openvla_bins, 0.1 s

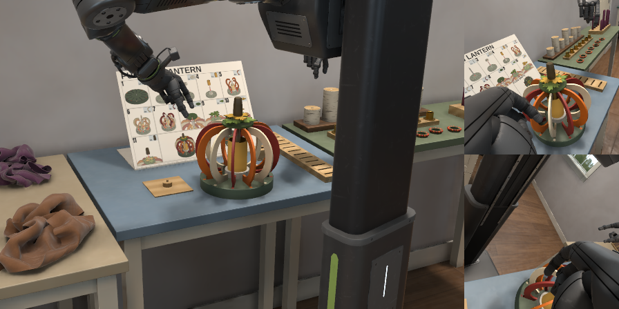R 243 -221 1679, -2 94 34, -43 30 -85, 40, tips 13 3 97, 12 75 99, 5 37 62, -8 34 55, -18 33 50. L -102 -107 1409, 49 84 25, -12 35 -93, 41, tips 13 -3 105, 13 -76 106, 6 -37 62, -8 -34 55, -18 -33 50. Base. Camera 1472, 1 -94 -35

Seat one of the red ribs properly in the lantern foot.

done
